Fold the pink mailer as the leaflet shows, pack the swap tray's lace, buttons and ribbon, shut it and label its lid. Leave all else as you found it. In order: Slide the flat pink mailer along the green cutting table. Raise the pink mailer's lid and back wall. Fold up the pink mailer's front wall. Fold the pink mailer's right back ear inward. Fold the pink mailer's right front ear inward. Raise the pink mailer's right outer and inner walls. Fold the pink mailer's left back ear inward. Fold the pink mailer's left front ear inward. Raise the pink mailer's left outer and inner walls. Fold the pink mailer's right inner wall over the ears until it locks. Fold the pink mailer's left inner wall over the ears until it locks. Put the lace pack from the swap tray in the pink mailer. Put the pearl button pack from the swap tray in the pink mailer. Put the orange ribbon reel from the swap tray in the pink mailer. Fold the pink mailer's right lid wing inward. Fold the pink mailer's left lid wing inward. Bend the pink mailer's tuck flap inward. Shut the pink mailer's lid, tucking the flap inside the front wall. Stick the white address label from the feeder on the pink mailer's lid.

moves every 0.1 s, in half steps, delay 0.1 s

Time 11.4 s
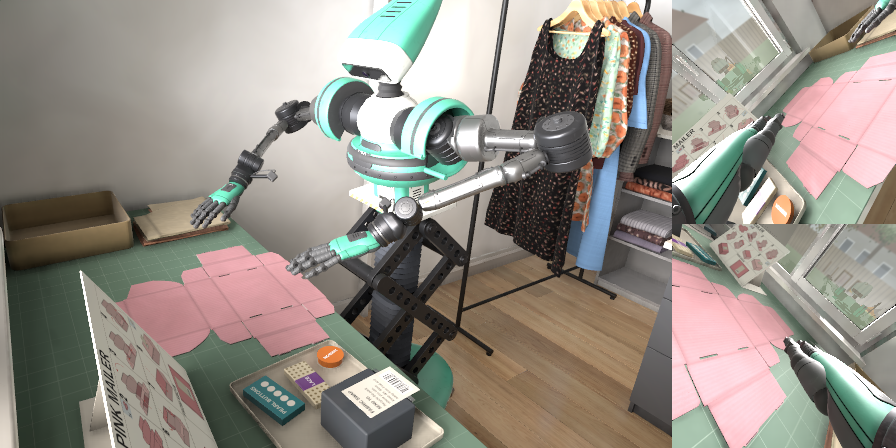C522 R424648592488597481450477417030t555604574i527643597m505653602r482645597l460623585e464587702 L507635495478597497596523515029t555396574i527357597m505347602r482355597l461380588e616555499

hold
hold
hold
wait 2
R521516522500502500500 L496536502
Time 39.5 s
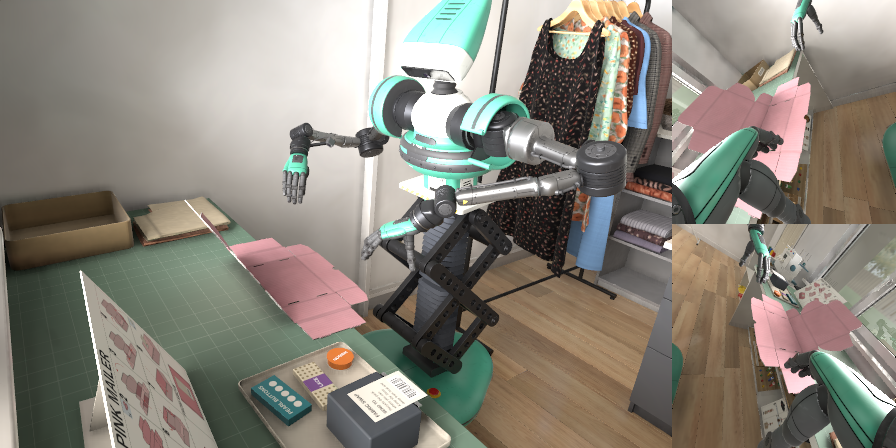C522 R476639642499599487493487401096t515487623i522606624m504607625r487607622l472605602e536614727 L541643539492600504591509459096t515512623i521394624m504394625r487393621l472399604e646572513

hold
hold
hold
hold
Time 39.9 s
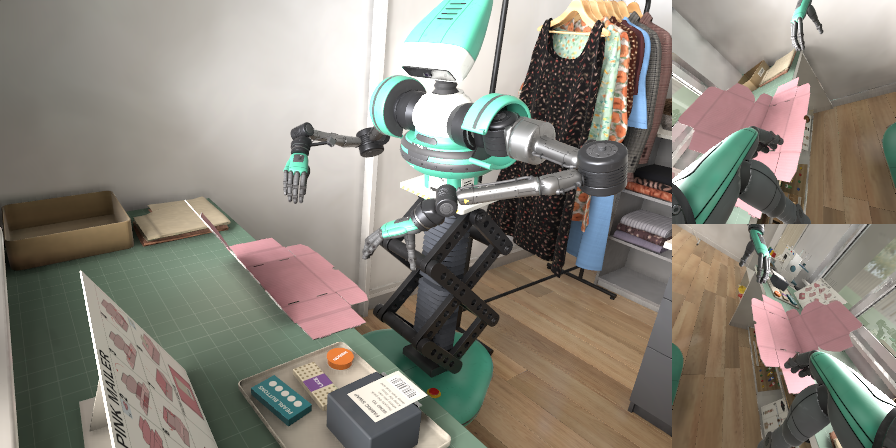C522 R476638642499599486493486401096t515487623i522606624m504607625r487607622l472605602e536614727 L542643540492600504591509459096t515512623i521394624m504394625r487393621l472399604e646572513

hold
hold
hold
hold
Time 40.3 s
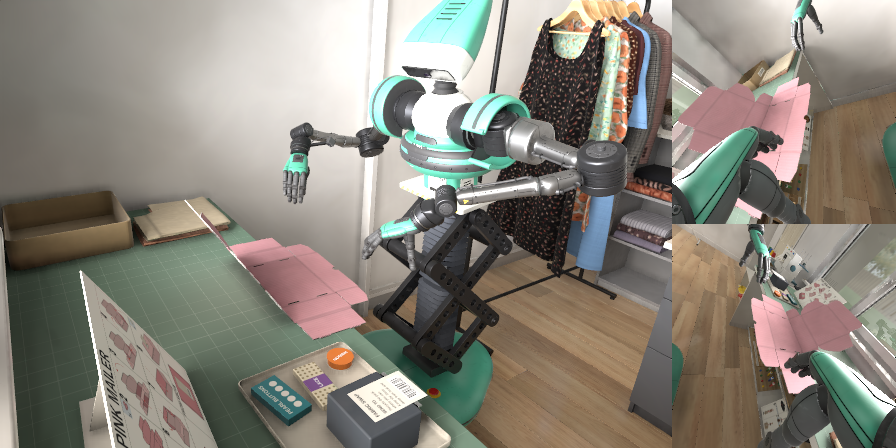C522 R476638642499599486493486401096t515487623i522606624m504607625r487607622l472605602e536614727 L542643540492600504591509459096t515512623i521394624m504394625r487393621l472399604e646572513

hold
R515506465490504502500t500510502i499491502m500496500r500496500l500497502 L460502500498510499500t500497501i500508501m500504500r500505501l500504502
R531514431480508504500t500516502i499485502m500490500r500490500l500493504 L418504500497520497500t500491501i500513501m500510500r500511501l500509504
R539520409475510505500t500517501i500485501m500488500r500488500l500491504 L391506501498526496500t500488501i500514501m500512500r500513500l500512504
R537520408475510505500t500512500i500489500m500488500r500488500l501491504 L392506499498524496500t499488500i500512500m500512500r500511500l500512502
